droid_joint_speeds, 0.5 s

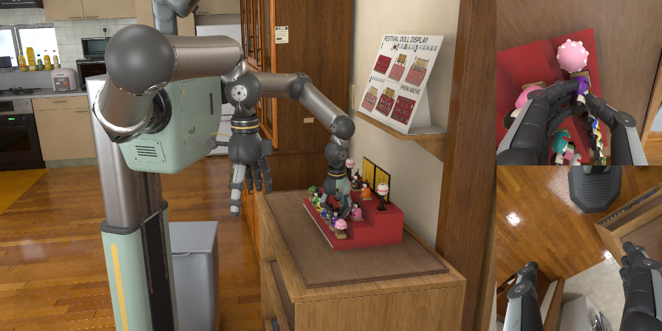R joints 121 48 -95 144 -83 27 97, 337 -186 369, 0 0 -100, 0 100 0, 126, tips 0 -75 145, 23 74 147, 0 74 147, -23 74 147. L joints 80 61 -105 107 -75 -16 148, 438 371 101, -1 13 -99, -98 -20 -2, 17, tips 0 17 145, 23 -9 146, 0 -18 147, -23 -10 146. Torso joints 781. Base. Camera 675 -1021 727, -35 88 -30, 93 36 -4

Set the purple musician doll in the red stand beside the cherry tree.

[0.00, 0.00, 0.00, 0.00, 0.00, 0.00, 0.00, 0.00, 0.000, 0.000, 0.000, 0.000, 0.000, 0.000, 0.000, 0.000, 0.000, 0.000, 0.000, 0.000, 0.08, -0.23, -0.22, 0.07, -0.10, -0.22, 0.38, 0.99, 0.000, 0.000, 0.000, 0.000, 0.000, 0.000, 0.000, 0.000, 0.000, 0.000, 0.000, 0.000, 0.002, 0.000, 0.000, 0.000]
